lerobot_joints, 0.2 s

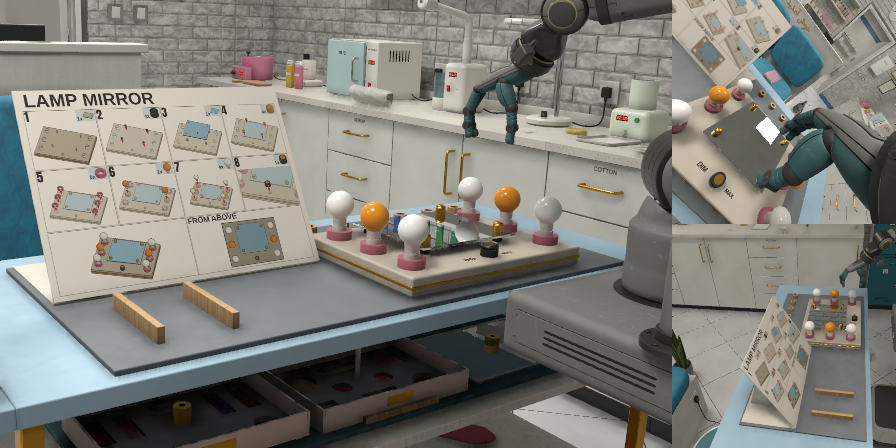R joints 131 36 147 134 -36 44 27, 377 37 1068, 0 0 -100, 99 12 0, 60, tips 13 3 105, 20 75 105, 5 76 105. Torso joints 539. Base. Camera -549 951 1234, 80 -55 -24, -56 -83 4
{"j1.pos": 130.8, "j2.pos": 36.4, "j3.pos": 146.8, "j4.pos": 134.3, "j5.pos": -35.8, "j6.pos": 43.7, "j7.pos": 27.2, "grip.pos": 75, "thumb_x.pos": 13.0, "thumb_y.pos": 2.5, "thumb_z.pos": 104.7, "index_x.pos": 19.8, "index_y.pos": 75.2, "index_z.pos": 105.3, "middle_x.pos": 5.0, "middle_y.pos": 76.0, "middle_z.pos": 104.9, "t1.pos": 539.2, "forward.pos": 0.0, "left.pos": 0.0, "turn_left.pos": 0.0}

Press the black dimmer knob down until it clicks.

{"done": true}
